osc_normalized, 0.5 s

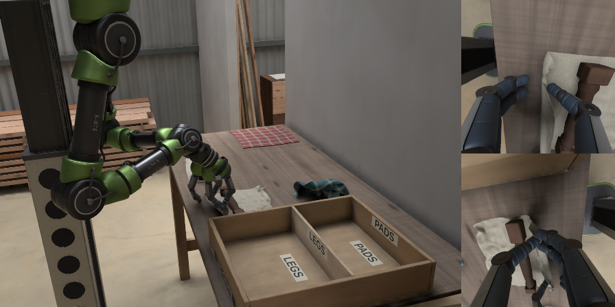R 355 -121 77, 11 -1 -99, -99 4 -11, 0, tips 0 -5 146, 12 4 148, -12 4 148. L 334 52 25, -1 1 -100, 100 0 -1, 29, tips 0 23 146, 12 -22 147, -12 -23 146. Base. Camera 96 -1283 685, 23 91 -35, 96 -26 -4

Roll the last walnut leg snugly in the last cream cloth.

[0.000, 0.000, 0.000, 0.000, 0.000, 0.000, 1.00, 0.000, 0.000, 0.000, 0.000, 0.000, 0.000, 0.000, 0.000, 0.000, 0.040, 0.003, 0.014, 0.000, 0.000, 0.000, 0.81, 0.000, -0.046, 0.000, 0.000, 0.042, 0.003, 0.000, 0.036, 0.000, 0.000, 0.000, 0.000]
